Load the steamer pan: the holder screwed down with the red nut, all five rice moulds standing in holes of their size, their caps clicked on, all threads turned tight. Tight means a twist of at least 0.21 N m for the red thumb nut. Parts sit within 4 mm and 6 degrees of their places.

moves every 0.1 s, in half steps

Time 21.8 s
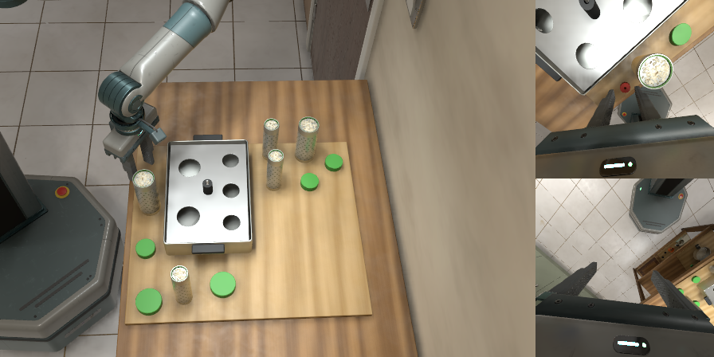C557 R346735341500600500573500568128e267682313 L441799443501600500451500413047e484714514

L498520501
hold
hold
hold
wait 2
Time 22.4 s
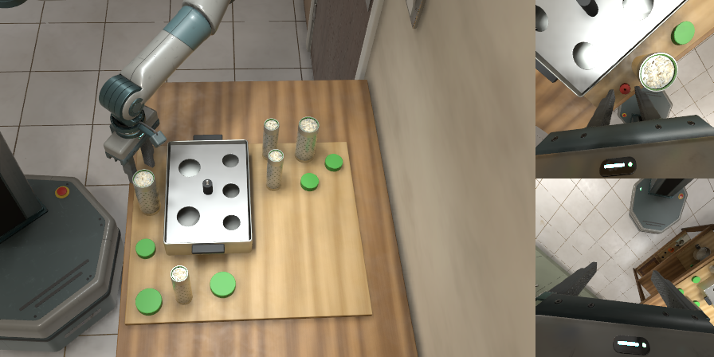C557 R346735341500600500573500568128e267682313 L441800443501600500451500413047e483716514

L498508501
L500520500
L500534500
L500542500
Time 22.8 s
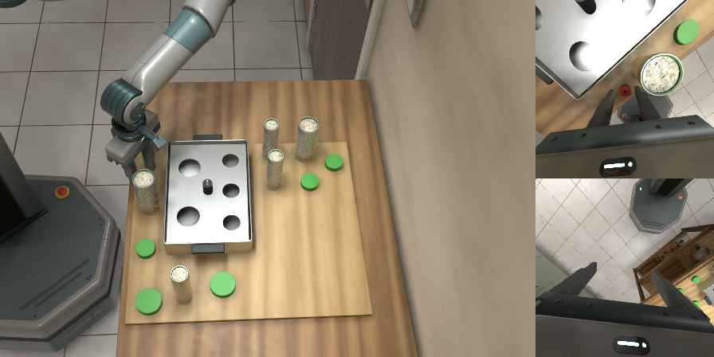C557 R346735341500600500573500568128e267682313 L441803443501600500451500413047e483717514

L498540501
L499530503
L499518503
hold
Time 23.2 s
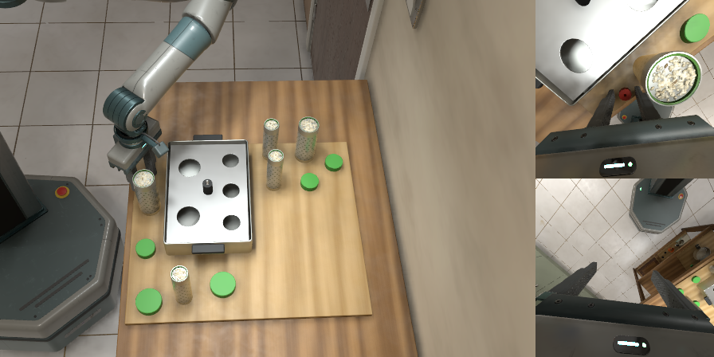C557 R346735341500600500573500568128e267682313 L441809443501600500451500413047e483721513

hold
L498498501500500500460
L498498501500500500460
L500498500500500500470
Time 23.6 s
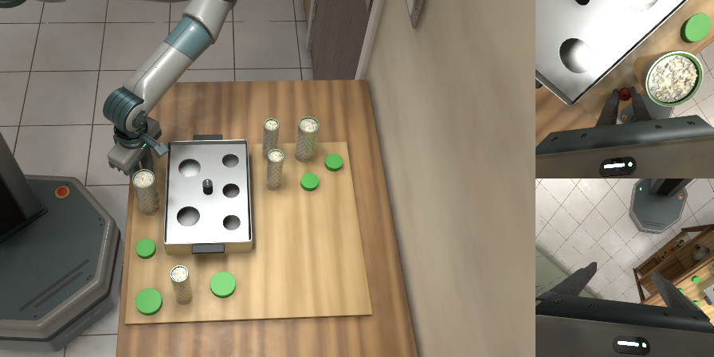C557 R346735341500600500573500568128e267682313 L441809443501600500451500413027e483721513

hold
hold
L498498501
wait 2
L498476501
L498450501
L498414501e506454506
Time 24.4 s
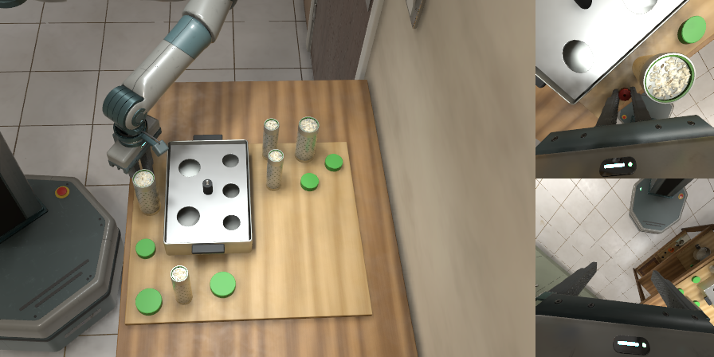C557 R346735341500600500573500568128e267682313 L441806442501600500451500413027e483719513

L497388502e506438503
L497370502e506430506
L501368502500496500500e502428503
L511382498500484500500
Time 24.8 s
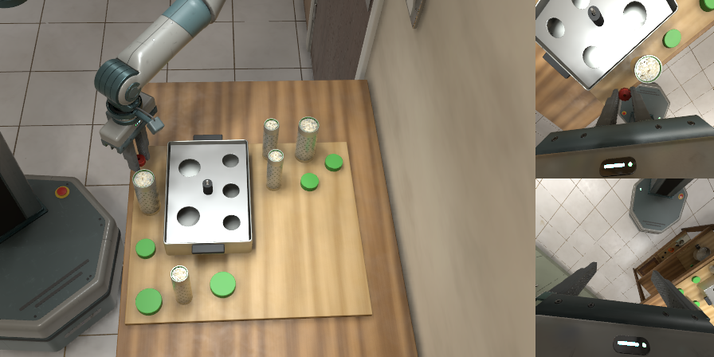C557 R346735341500600500573500568128e267682313 L441786442501600499451500413027e484708515

L524404493501470502500
L544436488501446502500
L562462480500426500500
L577484477500410500500
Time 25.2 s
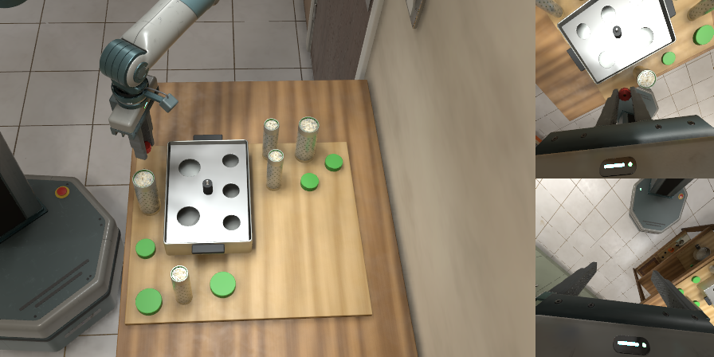C557 R346735341500600500573500568128e267682313 L446774441501600500470500404027e484702517

L585494475499400498500e499496503
L589500474499396498500e500496500
L589504474499394498500
L589504474499394498500
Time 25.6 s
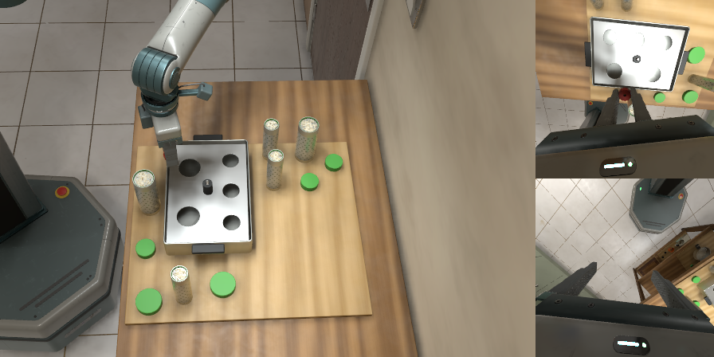C557 R346735341500600500573500568128e267682313 L462773436500600500535500406027e483702518

L586506474499398498500
L578514476499408498500
L564524479499424498500
L543536487499448498500
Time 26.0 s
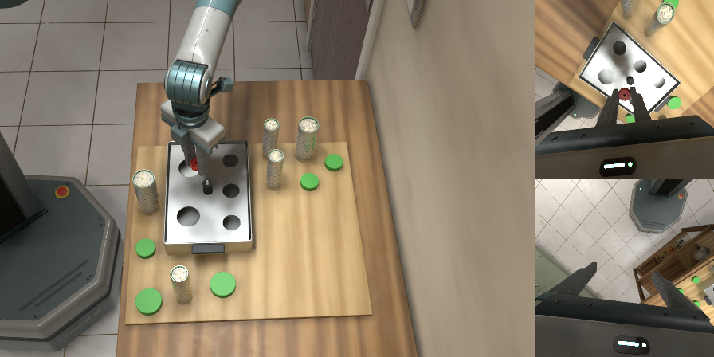C557 R346735341500600500573500568128e267682313 L476776431500600500579500439027e484703516

L526540492499468498500e502512492
L511530498
hold
hold
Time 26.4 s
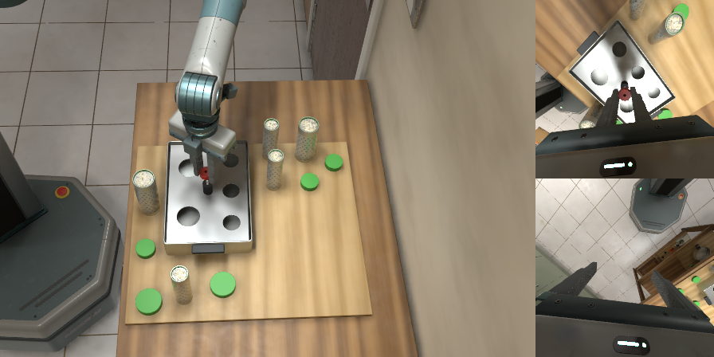C557 R346735341500600500573500568128e267682313 L479781430501600500587499451027e484705515

hold
hold
L499506503500494500500
L499514503500490500500
L499518503500488500500
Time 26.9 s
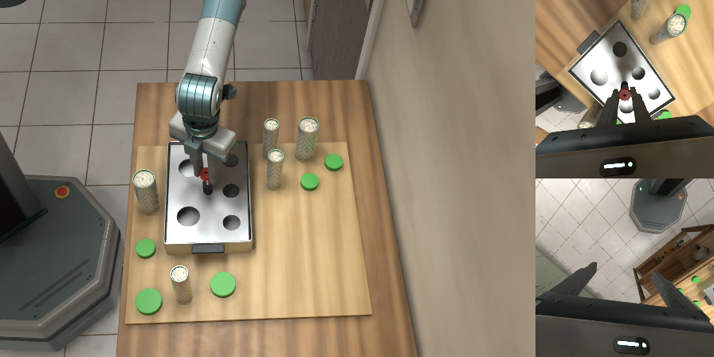C557 R346735341500600500573500568128e267682313 L479782430501600500588499453027e484705515

L498518501500490500500
L498518501
L498518501
L500518500497498499500
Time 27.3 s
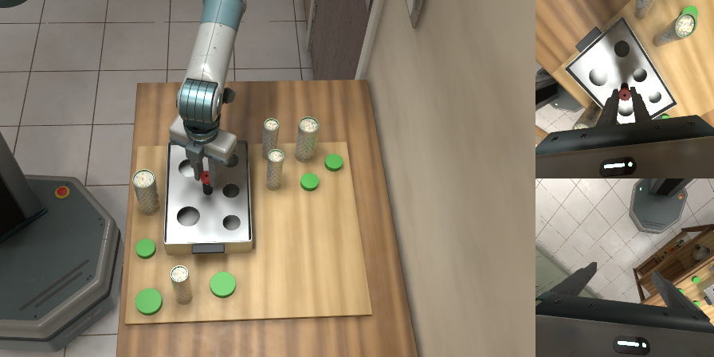C557 R346735341500600500573500568128e267682313 L479786430501600500590500457027e484707514

L500516500
L498510501
L498504501500500500500
hold
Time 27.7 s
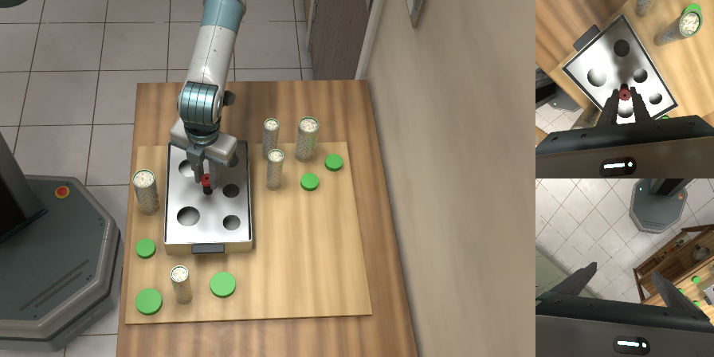C557 R346735341500600500573500568128e267682313 L479788430501600500591499458027e484708515

hold
L498502501500546500504
L498502501502592499500
L498502501502626499500e501494495
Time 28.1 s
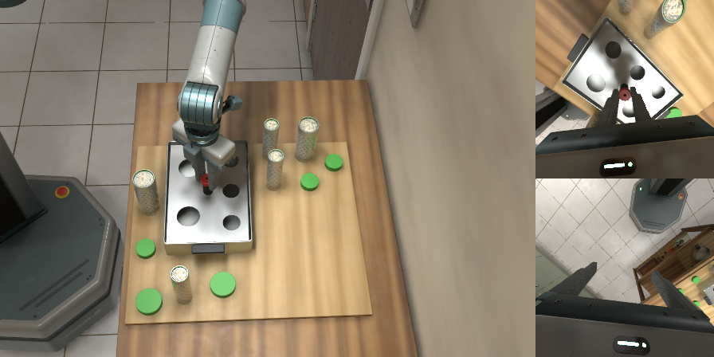C557 R346735341500600500573500568128e267682313 L479788430501600500574499432027e484708515

L498502501502638499500
L498500501502642499500
L498500501502642499500
L498500501502642499500e501494495
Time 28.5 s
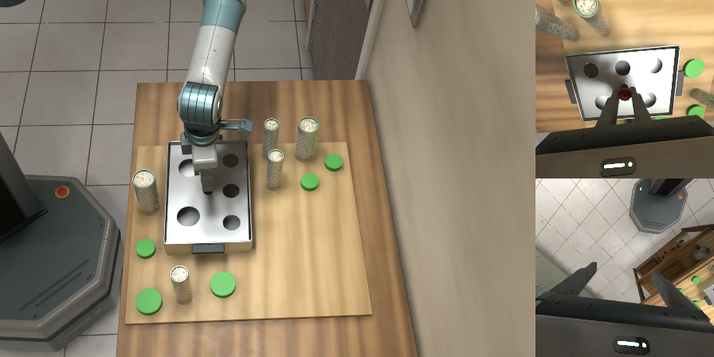C557 R346735341500600500573500568128e267682313 L479788430501600500501500400027e484707514

L498500501502642499500
L498500501502644499500
L498500501502644499500
L499500503502642499500e501494495
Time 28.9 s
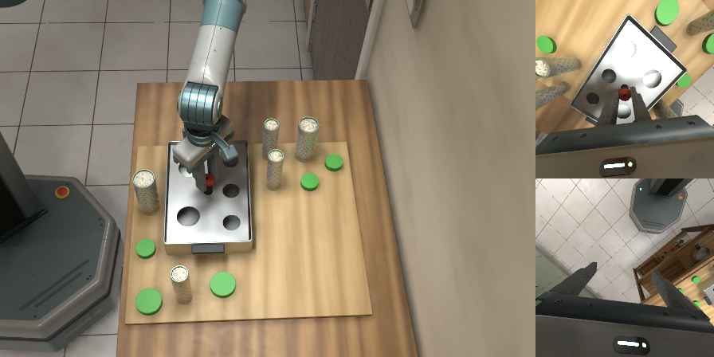C557 R346735341500600500573500568128e267682313 L479788430501600500427500432027e484707514

L499500503502640499500
L499500503502640499500
L499500503502642499500
L499500503501642497500e500498493
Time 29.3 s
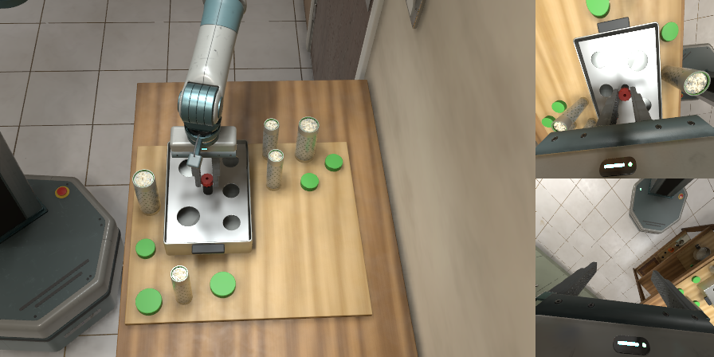C557 R346735341500600500573500568128e267682313 L479788430500600500400500508027e484706514

L499500503501642497500
L499500503501642497500
L499500503501642497500e501494495
L499500503501640497500
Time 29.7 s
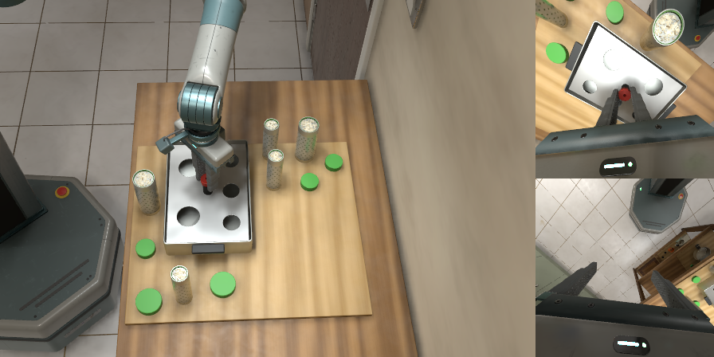C557 R346735341500600500573500568128e267682313 L479788430500600499431501572027e484705514

L499500503502640499500
L499500503502642499500
L499500503502642499500e502494492
L499500503501642497500
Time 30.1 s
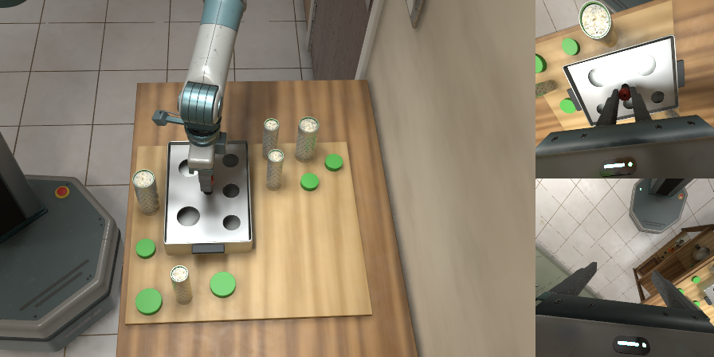C557 R346735341500600500573500568128e267682313 L479788430500600499516501599027e484705514

L499500503501640497500
L499500503501640497500
L499500503503642498500e503498489
L499500503503642498500
